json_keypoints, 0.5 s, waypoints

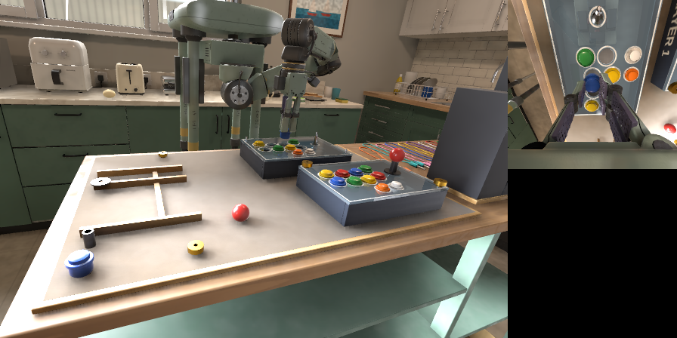R 534 51 128, -1 0 -100, 100 -7 -1, 23. Base. Camera 1235 -357 305, -85 38 -38, 38 92 8
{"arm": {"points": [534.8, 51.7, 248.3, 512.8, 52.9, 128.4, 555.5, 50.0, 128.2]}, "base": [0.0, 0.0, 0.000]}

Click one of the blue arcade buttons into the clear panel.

{"arm": {"points": [533.9, 51.9, 236.6, 517.8, 52.8, 116.6, 550.9, 50.6, 116.7]}, "base": [-0.2, 0.0, 0.000]}
